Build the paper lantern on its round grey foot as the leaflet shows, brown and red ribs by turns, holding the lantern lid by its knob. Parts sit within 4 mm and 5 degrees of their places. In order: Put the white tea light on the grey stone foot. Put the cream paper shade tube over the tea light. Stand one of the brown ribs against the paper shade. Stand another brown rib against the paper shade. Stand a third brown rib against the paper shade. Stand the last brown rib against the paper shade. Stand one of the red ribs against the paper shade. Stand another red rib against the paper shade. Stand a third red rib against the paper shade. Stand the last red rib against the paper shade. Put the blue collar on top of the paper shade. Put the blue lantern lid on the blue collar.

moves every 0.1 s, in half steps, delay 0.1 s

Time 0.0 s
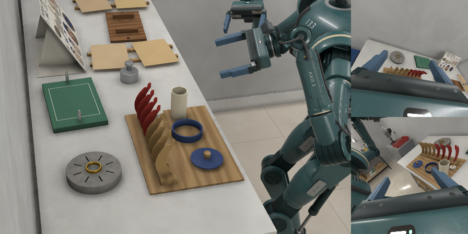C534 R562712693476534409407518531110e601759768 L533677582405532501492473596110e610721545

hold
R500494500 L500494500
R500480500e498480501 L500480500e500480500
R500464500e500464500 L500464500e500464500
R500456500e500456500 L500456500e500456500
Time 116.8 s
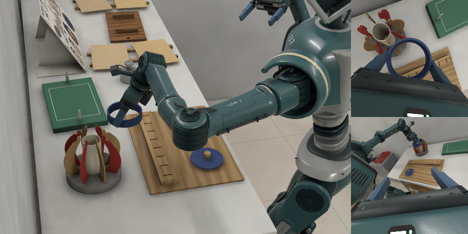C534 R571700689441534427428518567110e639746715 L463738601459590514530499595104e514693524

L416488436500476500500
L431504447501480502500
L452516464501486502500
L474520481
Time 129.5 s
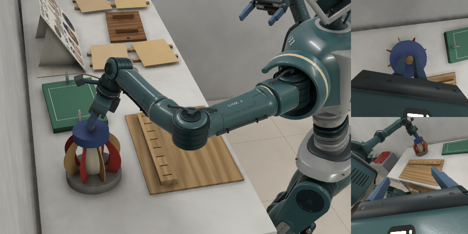C534 R571700689441534427428518567110e639746715 L443736584457590505510499600021e514693524

hold
hold
hold
hold
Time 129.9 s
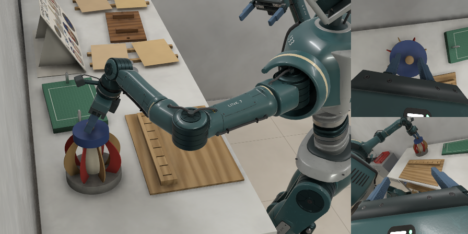C534 R571700689441534427428518567110e639746715 L443737584457590505510499600046e514693524

L500498500
L500488500
L500474500
L500450500
L500432500
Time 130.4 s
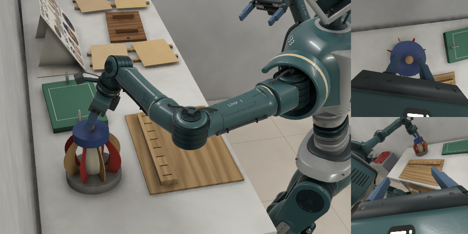C534 R571700689441534427428518567110e639746715 L443734584457590505510499600046e514693524

L498424501
L498428501
L500446500
L500466500
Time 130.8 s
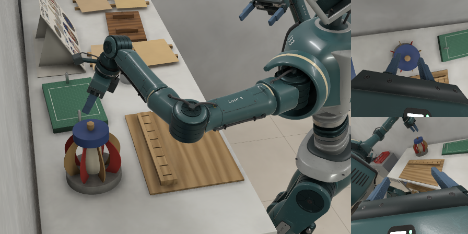C534 R571700689441534427428518567110e639746715 L443718584457590505510499599046e513688526

L500484500
hold
hold
hold
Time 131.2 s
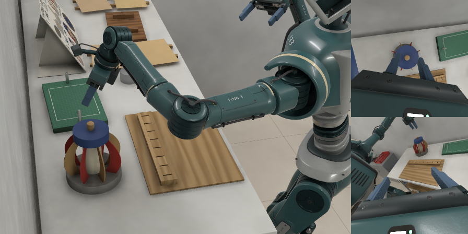C534 R571700689441534427428518567110e639746715 L443713584457590505510499600046e512687527

hold
hold
hold
hold
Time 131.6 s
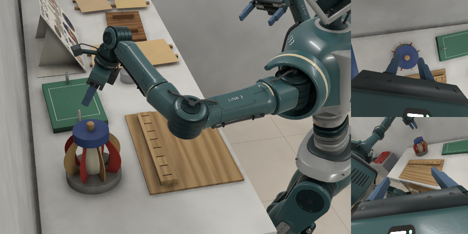C534 R571700689441534427428518567110e639746715 L443713584457590505510499599046e512687527

hold
hold
hold
hold
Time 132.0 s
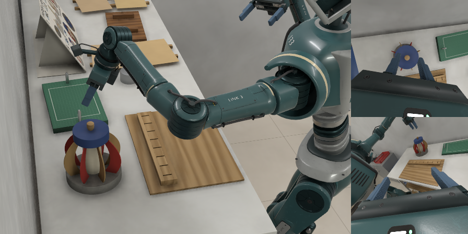C534 R571700689441534427428518567110e639746715 L443713584457590505510499599046e512687527

done
